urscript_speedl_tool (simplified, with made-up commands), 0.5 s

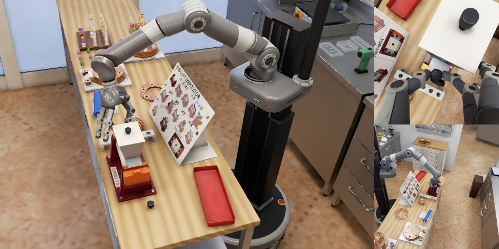R -211 1137 1349, 25 93 -27, -73 0 -68, 23, tips 0 -25 175, 30 103 173, 0 21 178, -30 103 173. Base. Camera 1333, 3 64 77, 100 -5 0

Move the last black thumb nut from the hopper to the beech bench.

speedl(in_tool([0.004, 0.001, -0.010, 0.00, 0.00, 0.00]), a=5)
rq_move(241)
set_thumb([0.000, 0.000, 0.000])
set_index([0.000, -0.011, 0.002])
set_middle([0.000, 0.000, 0.000])
set_ring([0.000, 0.000, 0.000])
set_base([0.000, 0.000, 0.000])
